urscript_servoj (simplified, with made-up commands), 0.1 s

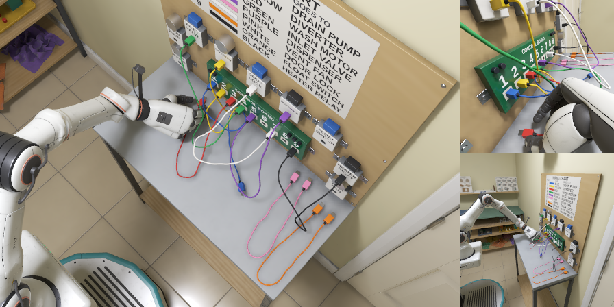R joints -23 41 98 108 -51 20, 794 127 43, 69 15 -71, 19 -98 -3, 15, tips 21 41 176, 21 92 178, 9 62 105, -14 57 94, -30 55 84. Torso joints 493. Base. Camera 362 -459 1368, 27 27 -92, 69 -72 -1
servoj([-0.3958, 0.7174, 1.7110, 1.8864, -0.8892, 0.3490])
rq_move(227)
set_thumb([0.021, 0.041, 0.176])
set_index([0.021, 0.092, 0.178])
set_middle([0.009, 0.062, 0.105])
set_ring([-0.014, 0.057, 0.094])
set_little([-0.030, 0.055, 0.084])
set_torso([0.493])
set_base([0.000, 0.000, 0.0000])

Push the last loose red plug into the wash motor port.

servoj([-0.3954, 0.7168, 1.7116, 1.8857, -0.8878, 0.3487])
set_thumb([0.021, 0.041, 0.177])
set_index([0.020, 0.092, 0.178])
set_ring([-0.014, 0.058, 0.093])
set_little([-0.031, 0.056, 0.084])
set_base([0.000, 0.000, 0.0002])
